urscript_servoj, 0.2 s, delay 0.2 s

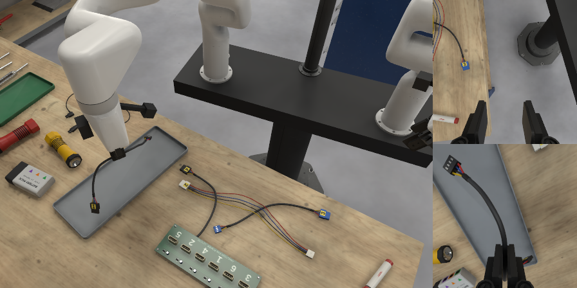R joints 3 28 -2 76 1 75 -141, 673 -314 167, 1 0 -100, 62 79 1, 4. L joints 11 -12 -17 113 20 88 -113, 449 290 257, -11 -41 -91, -97 26 0, 38. Camera 1029 89 785, -58 -25 -78, -39 92 0
servoj([0.0556, 0.4888, -0.0414, 1.3291, 0.0223, 1.3128, -2.4630]) # right
rq_move(243) # right
servoj([0.1853, -0.2076, -0.2937, 1.9680, 0.3501, 1.5332, -1.9736]) # left
rq_move(145) # left

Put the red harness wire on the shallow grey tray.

servoj([0.0622, 0.4915, -0.0952, 1.4546, 0.0432, 1.2025, -2.4617]) # right
rq_move(255) # right
